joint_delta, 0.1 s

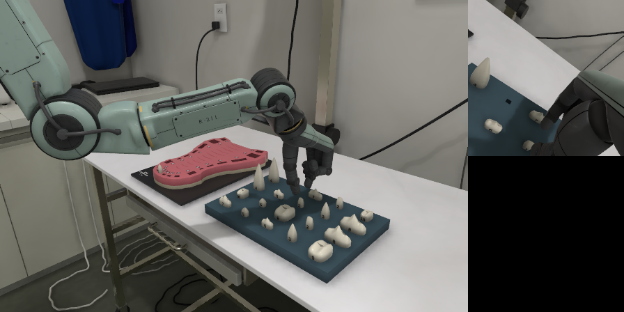R joints 20 13 87 17 -68 -29, 645 -126 843, 0 0 -100, 99 13 0, 11, tips 19 35 149, 21 77 150, 8 53 90, -13 49 79. Torso joints 717. Camera 138 -660 1209, 48 79 -38, 85 -53 -3

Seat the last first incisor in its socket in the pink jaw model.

R499499498500503500501t500500500i499500500m500500500r500500500
